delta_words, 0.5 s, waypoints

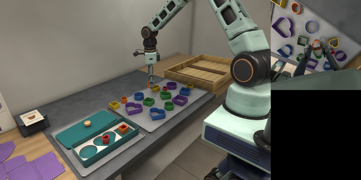R 67 427 954, 1 100 0, 2 0 100, 38. Base. Camera 535, -2 44 90, 100 6 0

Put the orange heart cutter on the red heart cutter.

R left 77 near 131 cw 31 close 10 B500500500
